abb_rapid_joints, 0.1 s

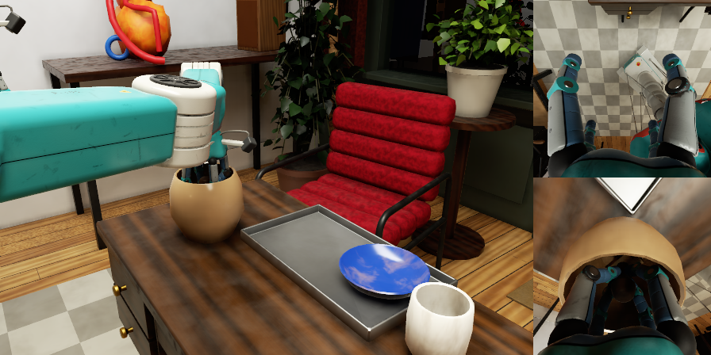R joints 74 44 -60 48 81 -88 -112, 618 -343 87, 1 2 -100, -64 77 1, 11, tips 0 -12 122, 14 0 122, 0 13 122, -11 0 122. L joints 111 19 -69 74 -73 99 -9, 416 -52 300, 0 0 -100, 0 -100 0, 126, tips 0 73 123, 73 0 123, 0 -73 123, -73 0 123. Torso joints 389. Camera -135 -610 443, 91 18 -38, 19 -98 -1
T_ROB_R: MoveAbsJ [74.4,43.6,-60.0,48.1,81.0,-88.3,-112.4], vmax, fine, tool0;
T_ROB_R: g_MoveTo 11.4;
T_ROB_R: Set_thumb [0.0,-11.6,122.0];
T_ROB_R: Set_index [13.5,0.0,122.1];
T_ROB_R: Set_middle [0.0,13.2,122.0];
T_ROB_R: Set_ring [-11.2,0.0,122.4];
T_ROB_L: MoveAbsJ [111.5,19.5,-68.6,74.5,-72.9,98.6,-9.3], vmax, fine, tool0;
T_ROB_L: g_MoveTo 126.1;
T_ROB_L: Set_thumb [0.0,72.7,123.1];
T_ROB_L: Set_index [72.8,0.0,123.1];
T_ROB_L: Set_middle [0.0,-72.8,123.1];
T_ROB_L: Set_ring [-72.8,0.0,123.1];
Set_torso [389.1];

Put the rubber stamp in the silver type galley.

T_ROB_R: MoveAbsJ [76.5,44.8,-59.2,49.2,81.6,-91.3,-111.9], vmax, fine, tool0;
T_ROB_R: g_MoveTo 0.0;
T_ROB_R: Set_thumb [0.0,2.0,114.0];
T_ROB_R: Set_index [-7.4,0.0,109.2];
T_ROB_R: Set_middle [0.0,-7.6,109.1];
T_ROB_R: Set_ring [9.8,0.0,109.3];
